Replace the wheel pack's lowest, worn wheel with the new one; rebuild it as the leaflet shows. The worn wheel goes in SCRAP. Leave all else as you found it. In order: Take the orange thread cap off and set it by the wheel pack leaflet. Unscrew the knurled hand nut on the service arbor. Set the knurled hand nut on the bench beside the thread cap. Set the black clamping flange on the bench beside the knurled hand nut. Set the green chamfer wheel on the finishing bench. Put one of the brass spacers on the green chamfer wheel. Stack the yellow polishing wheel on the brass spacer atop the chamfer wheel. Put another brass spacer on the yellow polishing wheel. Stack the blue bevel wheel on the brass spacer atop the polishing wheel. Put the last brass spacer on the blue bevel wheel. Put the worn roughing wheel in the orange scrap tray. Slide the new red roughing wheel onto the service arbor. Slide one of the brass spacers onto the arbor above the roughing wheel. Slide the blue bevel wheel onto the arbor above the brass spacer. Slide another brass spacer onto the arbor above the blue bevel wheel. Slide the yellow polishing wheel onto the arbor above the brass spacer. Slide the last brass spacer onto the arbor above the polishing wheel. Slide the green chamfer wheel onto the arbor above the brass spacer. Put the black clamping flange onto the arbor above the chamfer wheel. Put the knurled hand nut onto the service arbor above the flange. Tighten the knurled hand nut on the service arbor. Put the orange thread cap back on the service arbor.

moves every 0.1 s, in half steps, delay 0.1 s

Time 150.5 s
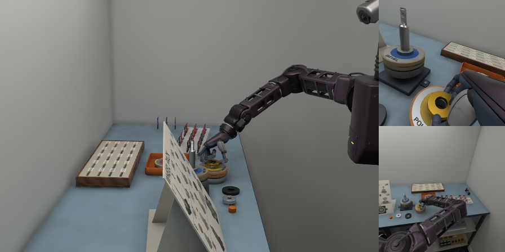C516 R524638621501588453400501501024t513514591i513564591m505537556r492534551l482534546e601572671

R503408495m500500498r500500498l500500498
R501394494
R495390487500496500500e509458500
R488396474500492500500m500501499r500501499l500501499e494458493
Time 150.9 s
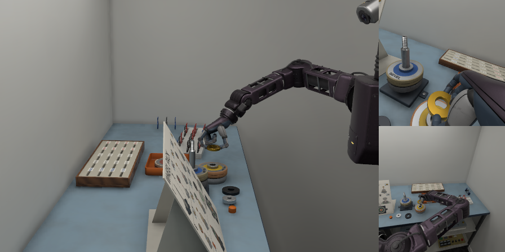C516 R524621621501588453400501501024t513514591i513564591m505537554r492533549l482534544e604566672

R476416451500488500500e466460478
R462440429500484500500
R451466411500480500500
R446486402500476500500t500509498m500500499r500501499
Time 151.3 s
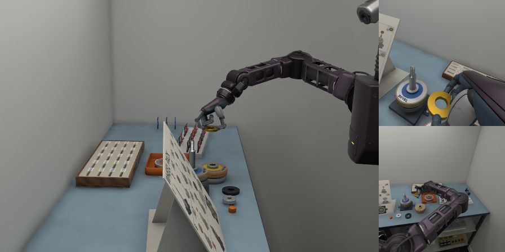C516 R518606611505588453400501492024t513514591i513564591m505538553r492534548l482535543e595560666

R448502403500476500500
R452506409499478502500
R461506427499484502500
R474504446499488502500
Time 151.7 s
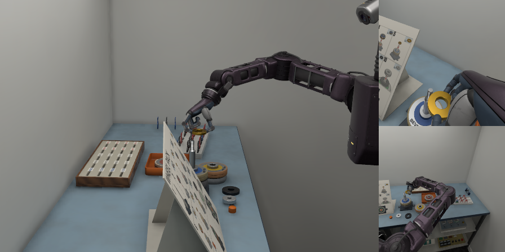C516 R509606594512588455403501477024t513514591i513564591m505538552r492535547l482535543e581562655

R487502467
hold
R500498496502500501500
hold
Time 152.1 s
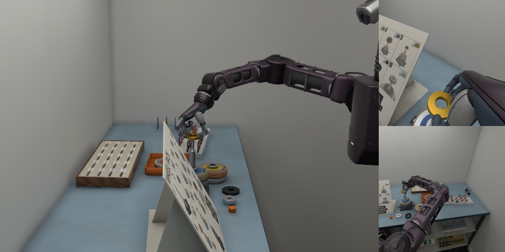C516 R506607588513588455404501473024t513514591i513564591m505538552r492535547l482535543e578563652

hold
R502510496e500500500
R500520496e498506499
R501532498e495512497
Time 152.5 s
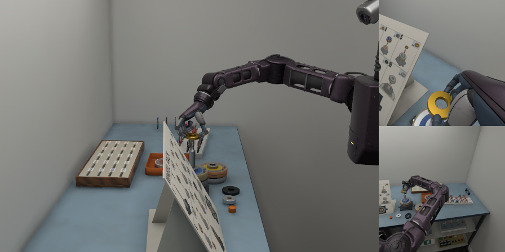C516 R506608589513588455404501473024t513514591i513564591m505538552r492535547l482535543e577563652

R501540498e495518497
R501542498e499524502
R502544496e496522498
R503548499e495522497
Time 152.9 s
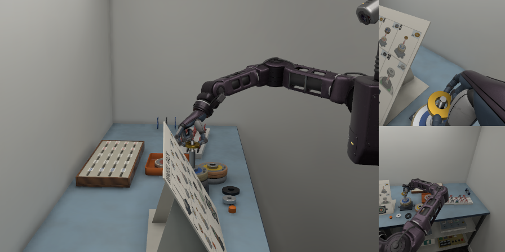C516 R506615588514588455404501473024t513514591i513564591m505538552r492535547l482535543e577567652

R504552497
R502554496
R502552496t502509498r499501499
R501540498
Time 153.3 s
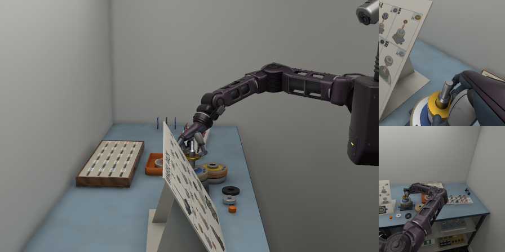C516 R506625589514588455404501473024t512514591i513564591m505538552r492535547l482535543e576572651

R501526498t502507498i501494498r500501500
R502512496t500502500i500498500r501500500
R504506497500500500500t499499500i500501500r501499500
Rt498497500i500503500r500499500
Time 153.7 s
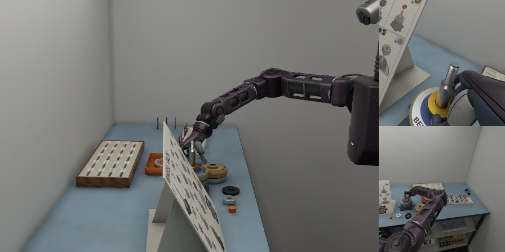C516 R506630589513588455404501473025t513514591i513565592m505538552r492536547l482535543e575574651

Rt499495502i500505500
R501500498t499492504i499508503m500499504r500499501l500500502
Rt500495503i499505503m500499505r500499505l500499503
Rm500500505l500498505
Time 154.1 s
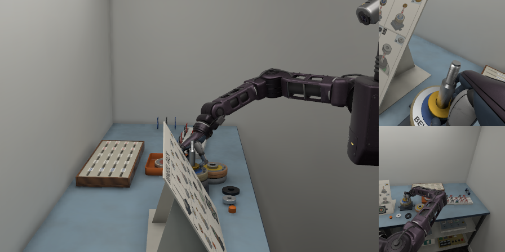C516 R506631589514588455404501473036t512506594i512573594m505537555r492534549l482534545e576575651

Rt501500500m500500505
Rm500500505r500500502l500500502
R502492496r500500502l501500501
R502480496l501500501
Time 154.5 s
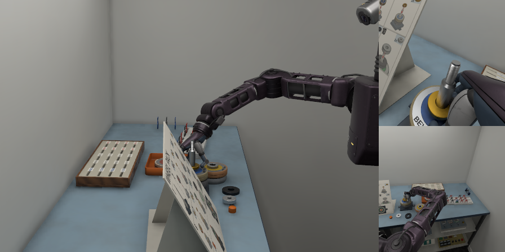C516 R506630589514588455404501473036t513506594i512573595m505536561r492534553l482533548e576574651

R502458496m500500502r500500502l500500501
R504436497l500500501
R504418497r500500502l500500501e506458505
R504410497e507452503
